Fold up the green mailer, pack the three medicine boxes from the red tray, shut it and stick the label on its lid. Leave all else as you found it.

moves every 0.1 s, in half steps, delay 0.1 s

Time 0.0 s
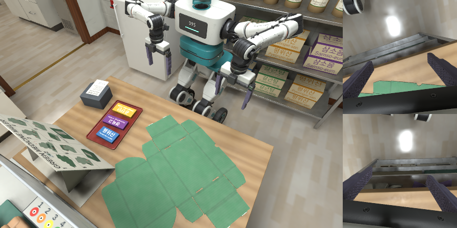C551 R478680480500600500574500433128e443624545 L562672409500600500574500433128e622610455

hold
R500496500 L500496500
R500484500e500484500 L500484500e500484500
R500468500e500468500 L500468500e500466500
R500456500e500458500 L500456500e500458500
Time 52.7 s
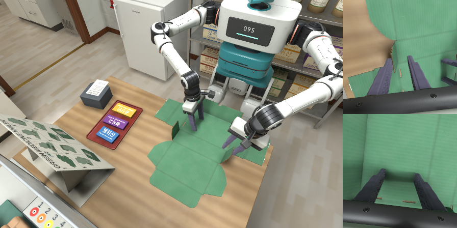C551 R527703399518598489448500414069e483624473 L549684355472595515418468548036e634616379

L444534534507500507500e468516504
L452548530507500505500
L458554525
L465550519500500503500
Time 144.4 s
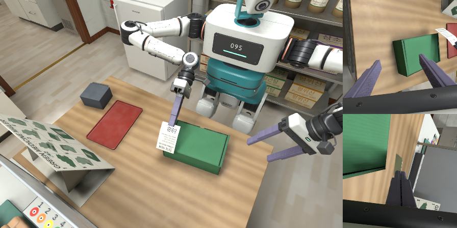C551 R502662368469557424479418447000e456613452 L569656335442580511426442533090e674604364

R599508506501500498516e565502404
R564518503
R528530502
R510534507
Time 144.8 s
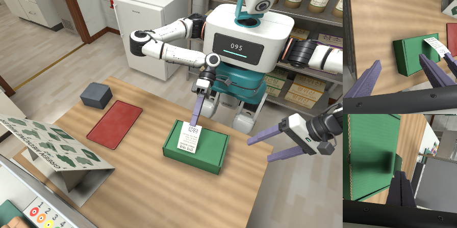C551 R517665369469557424478418447000e465614438 L569656335442580511426442533090e674605364

R506532512
R507530515
R506528516
R504530515
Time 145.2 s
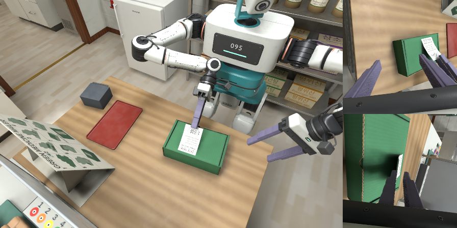C551 R518673372469557424478418447016e467619435 L569656335442580511426442533090e674605364

R505532511e510500490
R504530508e518488485
R503526507e509498491
R503524507e506510495
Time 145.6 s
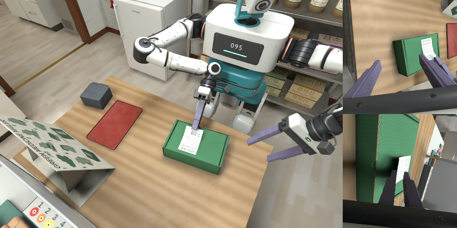C551 R519679374469557424478418447016e469619433 L569656335442580511426442533090e674605364

R501520506
R500508500
R500500497
R498496496
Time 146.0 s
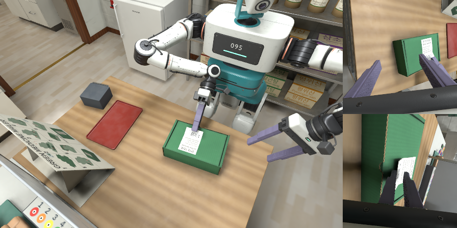C551 R519682374469557424478418447016e469621433 L569656335442580511426442533090e674605364

R498496496
R500496497
R500496497
hold
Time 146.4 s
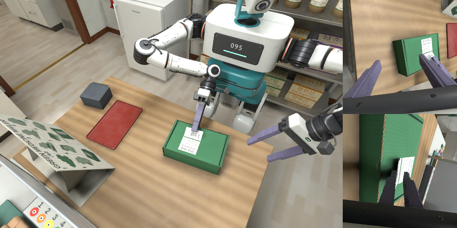C551 R519681373469557424478418447016e469620433 L569656335442580511426442533090e674605364

R500498503
R505496511e509492494
R507492517e510484492
R506480519e512464494
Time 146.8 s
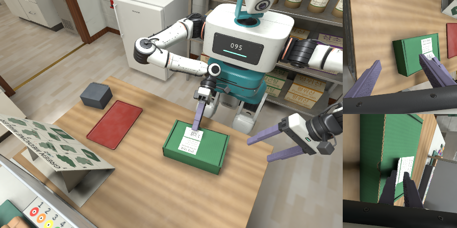C551 R520680375469557424478418447016e470618432 L569656335442580511426442533090e674605364

R506468516e513446495
R505464511e517444497
R504470505e509460501
R499482502
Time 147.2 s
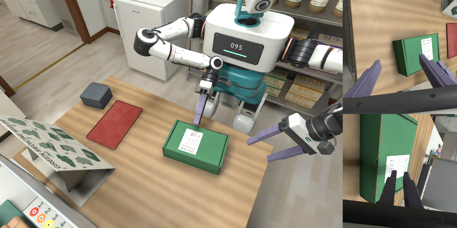C551 R521673378469557424478418447016e472609432 L569656335442580511426442533090e674604364

hold
R500500500
hold
hold
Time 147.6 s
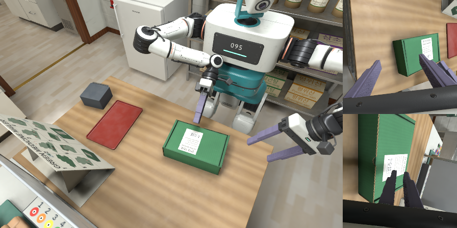C551 R521672378469557424478418447016e472607432 L569656335442580511426442533090e674604364

hold
R500502497504500498500
R497506493510498492500
R494510488519498487500
R490512483528496481500
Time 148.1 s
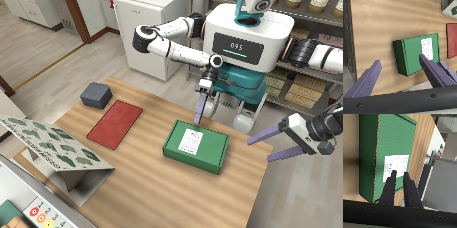C551 R520673377472563427475422442016e468606436 L569656335442580511426442533090e675604364

R489516478537494475500
R488518475543492469500
R488516475547492464500
R488514475547494464500
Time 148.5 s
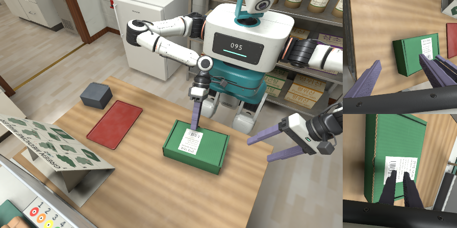C551 R518677372490585449465449421016e461606445 L569656335442580511426442533090e675604364

R490512476544494465500
R492512477542492468500
R493510483536492474500
R496510488527494480500
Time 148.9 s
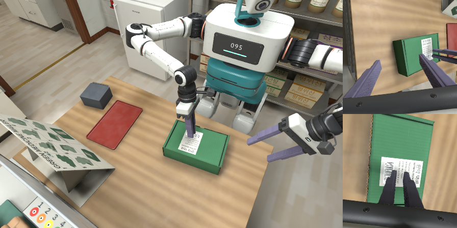C551 R515679367516597480461488409016e463612441 L569656335442580511426442533090e675604364

R497518493515498489500
R497526498 L500500500
R498528499500500500500
R500524500
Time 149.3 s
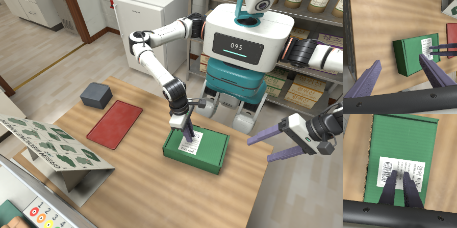C551 R515684365524597490462500408016e464616438 L569656335442580511426442533090e674604364

hold
hold
R499502502
R499494502
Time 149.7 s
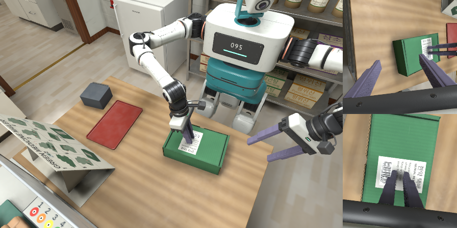C551 R515685365524597490462500408017e464616439 L569656335442580511426442533090e674604364

R500486500
R500480500500500500540
R500488500500500500540
R500496500500500500540
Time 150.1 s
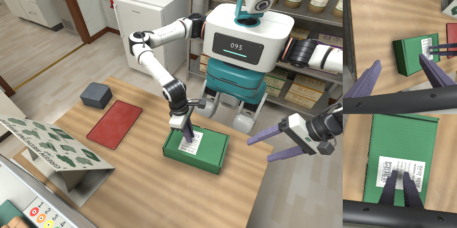C551 R515682365524597490462500408016e464615439 L569656335442580511426442533090e674604364

R500500500500500500540
R500500500500500500540
R500500500500500500528
hold
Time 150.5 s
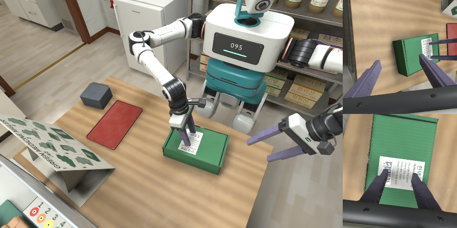C551 R515682365524597490462500408056e464615439 L569656335442580511426442533090e674604364

hold
hold
hold
hold
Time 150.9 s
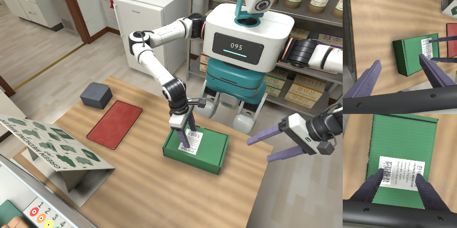C551 R515682365524597490462500408076e464615439 L569656335442580511426442533090e674604364

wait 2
R500504500
R500508500
R500514500
R500516500
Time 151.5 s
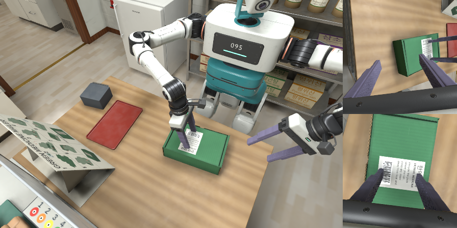C551 R515683365524597490462500408076e464615439 L569656335442580511426442533090e674604364

R500514500
R500512500
hold
R500508500
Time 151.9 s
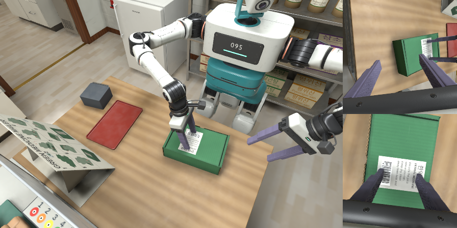C551 R515685365523597489462499408076e464616439 L569656335442580511426442533090e674604364

R500498500
R499482502
R492458504
R479442512500500497503
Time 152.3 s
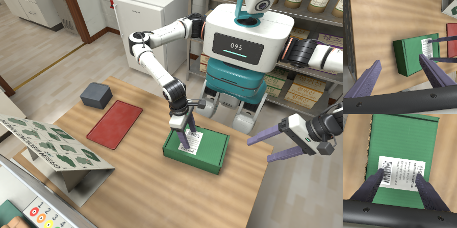C551 R514680366523597490462500408076e464614439 L569656335442580511426442533090e674604364

R458438525
R439438535498500496507
R431438539499500494500
R432438541499500494504e474478555
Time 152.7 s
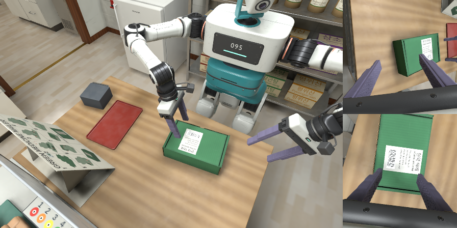C551 R502666373527596488462499408083e457610450 L569656335441580511426442533090e675604364

R431438539499500494500
R431438539501500496504
R435442537500500497500
R442446535500500497500
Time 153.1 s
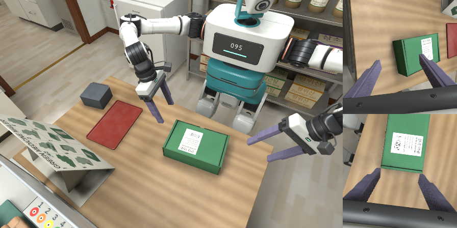C551 R487652382530595487462499408090e453606462 L569656335441580511426442533090e674605364

R456460525500500497500
R472476515
R488490506
R496498502
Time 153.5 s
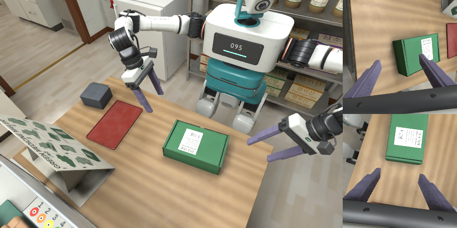C551 R480646386531594487462499408090e452605466 L569656335442580511426442533090e674605364

hold
hold
hold
hold
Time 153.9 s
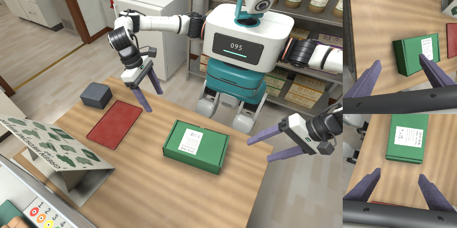C551 R480646386531594487462500408090e452605466 L569656335442580511426442533090e674605364

hold
hold
hold
hold
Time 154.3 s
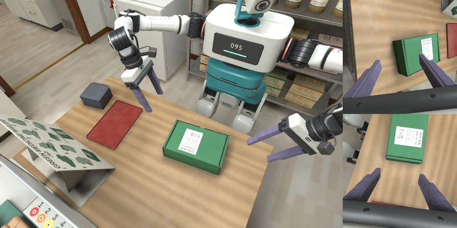C551 R480646386531594487462500408090e452605466 L569656335442580511426442533090e674605364

done
